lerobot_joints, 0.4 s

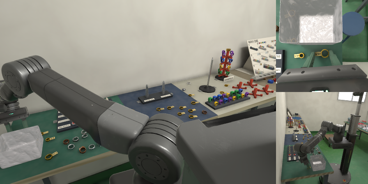R joints -48 81 21 12 95 36, 539 502 836, -35 -7 -93, -19 98 0, 49. Torso joints 485. Base. Camera -197 123 1358, 85 -24 -47, -28 -96 -3
{"j1.pos": -47.6, "j2.pos": 80.9, "j3.pos": 20.9, "j4.pos": 12.4, "j5.pos": 95.3, "j6.pos": 36.2, "grip.pos": 44, "t1.pos": 485.0, "forward.pos": 0.0, "left.pos": 0.0, "turn_left.pos": 0.0}

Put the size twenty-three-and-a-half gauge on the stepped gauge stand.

{"j1.pos": -44.9, "j2.pos": 77.6, "j3.pos": 17.0, "j4.pos": 12.0, "j5.pos": 102.7, "j6.pos": 35.6, "grip.pos": 35, "t1.pos": 485.0, "forward.pos": -0.2, "left.pos": -0.1, "turn_left.pos": 0.0}
